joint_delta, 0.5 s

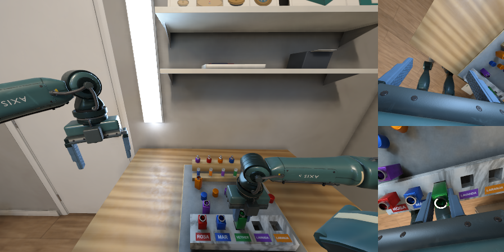R joints 85 85 -97 139 -100 83 -100, 284 -305 96, 0 0 -100, -42 -91 0, 27. L joints 110 19 -91 78 -72 99 -119, 492 62 305, 0 0 -100, 0 -100 0, 110. Torso joints 428. Base. Camera 114 -38 541, 84 -37 -40, -41 -91 0

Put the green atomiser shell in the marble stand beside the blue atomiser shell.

R466490479488456466506494 B500500500
